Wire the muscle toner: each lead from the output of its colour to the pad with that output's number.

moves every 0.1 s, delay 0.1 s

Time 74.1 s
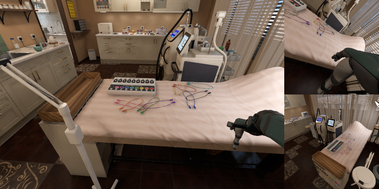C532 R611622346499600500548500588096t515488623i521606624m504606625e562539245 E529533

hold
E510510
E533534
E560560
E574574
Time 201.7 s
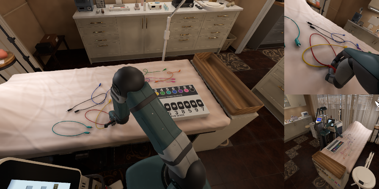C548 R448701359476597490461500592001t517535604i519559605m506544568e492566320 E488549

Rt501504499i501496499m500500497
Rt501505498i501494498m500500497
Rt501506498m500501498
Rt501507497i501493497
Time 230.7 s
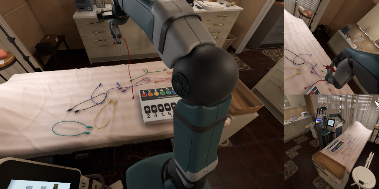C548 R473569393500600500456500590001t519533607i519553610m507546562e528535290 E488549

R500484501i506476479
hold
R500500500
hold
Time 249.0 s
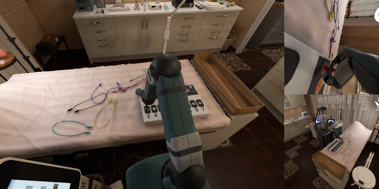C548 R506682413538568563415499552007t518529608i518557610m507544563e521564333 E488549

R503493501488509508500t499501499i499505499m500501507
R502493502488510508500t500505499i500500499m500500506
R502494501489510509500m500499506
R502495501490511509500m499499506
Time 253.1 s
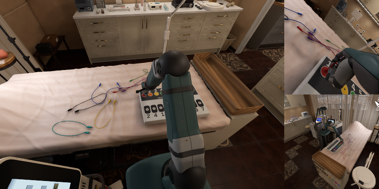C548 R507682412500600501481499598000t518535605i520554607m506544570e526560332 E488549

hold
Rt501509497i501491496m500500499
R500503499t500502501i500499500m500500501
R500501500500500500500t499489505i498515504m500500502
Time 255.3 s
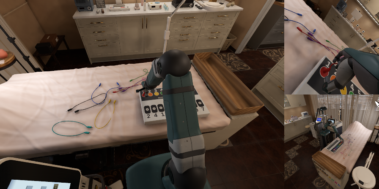C548 R507680412500600501481499598035t516512611i515581612m506544574e527558330 E488549

R500479500
R499475500
R495475502500501501500
R489478504499502503500
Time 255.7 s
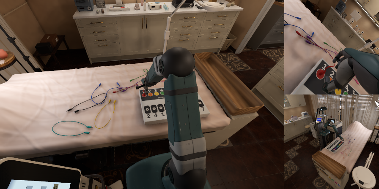C548 R507670412500600501481499598035t516512611i515581612m506544574e527553324 E488549

R475484508499502504500
R462490513499501505500
R453496515499500506500
R450500515499500506500
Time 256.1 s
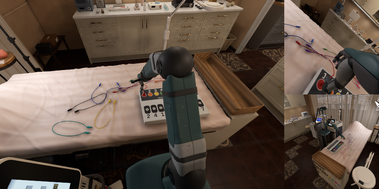C548 R497664415494600500483499599035t516512611i515581612m506544574e524553324 E488549

R449500516499500506500
R449500516499500506500
R450500515499501506500
R450501515500501506500
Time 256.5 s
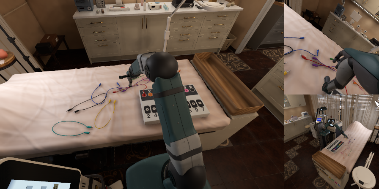C548 R475664422486599497483500599035t516512611i515581612m506544574e516560329 E488549

R452508515500501506500
R457519513500501506500
R470534509500501504500
R484545504500501503500
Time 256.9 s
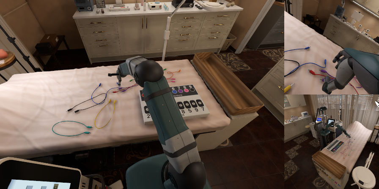C548 R454667428477597496485500599035t516512611i515581612m506544574e507572334 E488549

R492547502
R495541501
R497532501
R499523501501501501500
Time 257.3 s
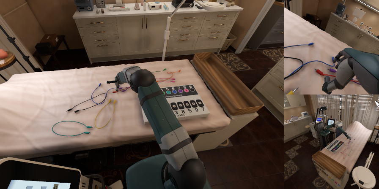C548 R449686430475597496486500599035t516512611i515581612m506544574e503585339 E488549

R500512500
hold
R500500500500500500500
hold
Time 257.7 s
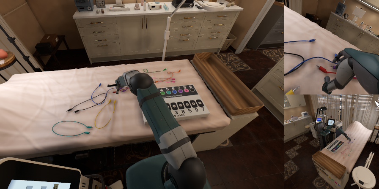C548 R448692430474597497486500599035t516512611i515581612m506544574e502589341 E488549

Rt500505496i501494496
Rt501512496i502488496
Rt501511496
Rt500505499i500499498
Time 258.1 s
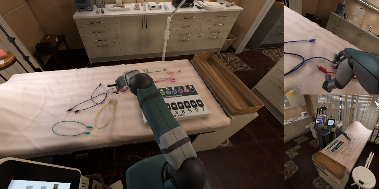C548 R448692430474597497486500599021t516522607i517571608m506544574e502590341 E488549

Rt501508497i501493497m500500498
Rt500499500i500498500m500500501
Rt500499500i500497501m500500501
Rt501500500i500498500m500500501
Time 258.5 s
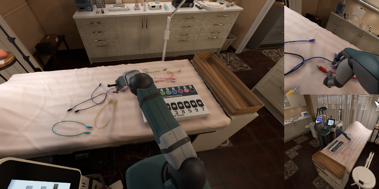C548 R448692430474597497486500599017t516524606i517568607m506544574e502590341 E488549

Rt501511497i502489496m500500497
Rt500502499i500497499m500500499
R499501499t500498501i499503502m500500501
R495506498500499500500
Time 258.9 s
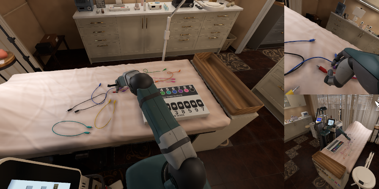C548 R448692430474597497486500599008t517529605i518563606m506543573e502590341 E488549

R491511498500498500500i499504501
R490515498
R493515498499499500500
R496512499
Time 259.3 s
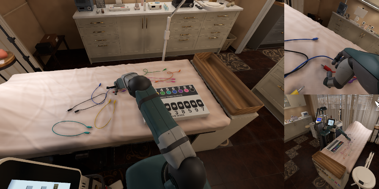C548 R445698429474597496484500599015t517525606i517568608m506544574e500593341 E488549

R498509499
R500505499
hold
hold
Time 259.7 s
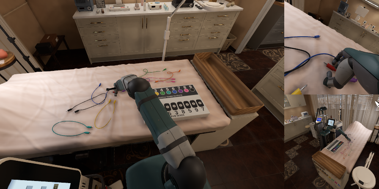C548 R444701429474597495484501599015t517525606i517568608m506544574e499597342 E488549

hold
Rt500505500i500495500
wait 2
Ri500495500
Rt500502500i501495500
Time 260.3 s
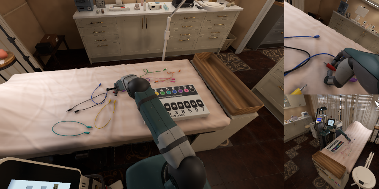C548 R444701429474597495484501599009t517529606i518564608m506544574e499597342 E488549

Rt500497500i501495500
Ri501495500
Ri501495500
Ri500495500
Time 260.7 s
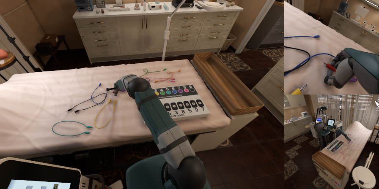C548 R444701429474597495484501599007t517529606i519558608m506544574e499597342 E488549

Ri500495500
Rt500501500i500499500
Rt500505499i500497498m500500499
Rt500507498i501495497m500500497
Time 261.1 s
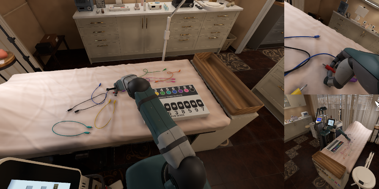C548 R444701429474597495484500599006t517527606i519554608m506544574e499597342 E488549

Rt500504499i500497498
Rt501503499i501496498m500500497
Rt500502499i501495498m500500497
Rm500500497
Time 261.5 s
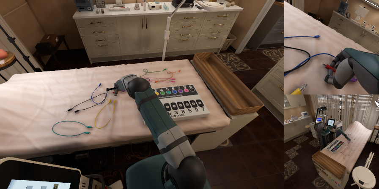C548 R444701429474597495484500599002t518532606i519554608m506544571e499597342 E488549

Rm500500497
Rt500502498i501494497m500500497
Rm500500497
Rt500503498m500500497
Rm500500497
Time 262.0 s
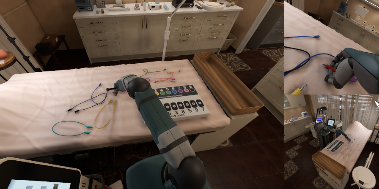C548 R444701429474597495484500599002t518532606i519554608m507544566e499597342 E488549

hold
Ri501494496m500501498
Ri501493496
Rt500504498
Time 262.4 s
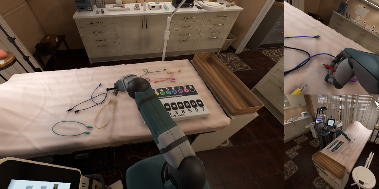C548 R444700429474597495484500599002t518532606i519554608m507545563e499597342 E488549

hold
R500496501t501509495i503488493m500500501
R500489500t501515490i504482487
R503479498501498498500t502519487i505479483
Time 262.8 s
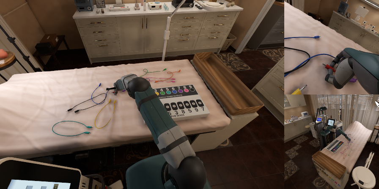C548 R444699429474597495484500599001t518533607i519554608m507545563e499596342 E488549

R509469495501495495500
R515462493501492493500t502521486i506476481m500500499
R518458491502490491500
R520455490503488490500
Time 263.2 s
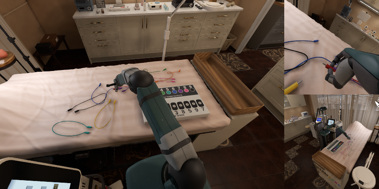C548 R450683426484599496474500596000t518534607i519554609m507545563e503581337 E488549

R522454489503487489500
R523455489503487489500
R523456488504487489500
R525459487505487489500
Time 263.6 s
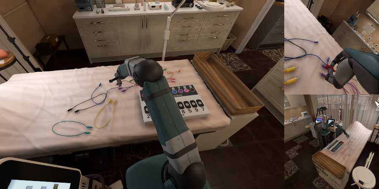C548 R459666422499600500458500591000t518534607i519554609m507545563e507568332 E488549

R529463486506487489500
R533470484506487489500
R538477481507488489500
R542487479507489489500
